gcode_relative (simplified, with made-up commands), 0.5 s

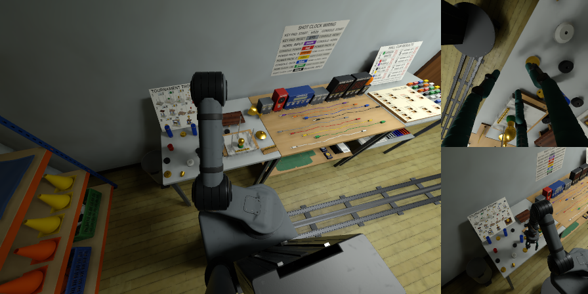R 417 56 852, 0 0 -100, 34 94 0, 70. Base. Head -17 56. Camera 6 149 1615, 53 -16 -83, -29 -96 0

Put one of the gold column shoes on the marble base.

G91 G1 X51.5 Y51.3 Z-30.5 A0.1 B-0.2 C-11.6 S70.2
